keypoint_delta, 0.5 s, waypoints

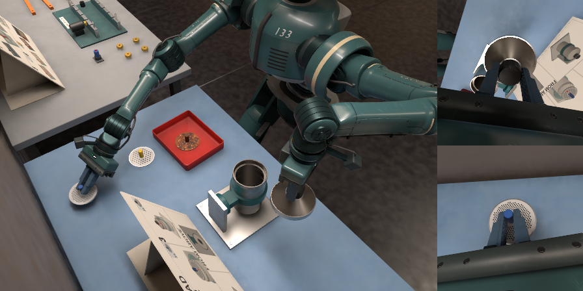R -396 881 587, -51 63 -58, -75 0 66, 13. L 166 643 429, 1 100 0, -57 0 -82, 35. Base. Camera 928, 0 76 65, 100 0 0

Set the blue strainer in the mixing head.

R500477500492500508510500492 L500500500520499529480499472 B500500500
